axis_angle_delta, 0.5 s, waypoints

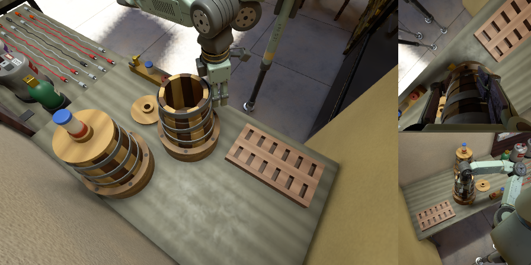R 560 41 188, -5 7 -100, 81 59 0, 55. Base. Camera 914 147 652, -41 -19 -89, -41 91 -1

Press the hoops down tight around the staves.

position: -0.6 0.6 1.6; rotation: -0.74 -0.56 -0.39 2.9; gripper: 5.5
base: 0.0 0.0 0.0
